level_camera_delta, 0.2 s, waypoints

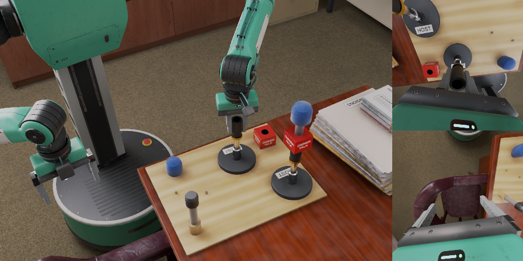R -342 788 635, 0 100 0, 86 0 50, 110. L 64 885 910, 0 100 1, -100 0 -9, 31. Camera 1036, -4 70 71, 100 6 0

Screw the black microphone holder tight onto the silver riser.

R500500500 L500500500500500500515
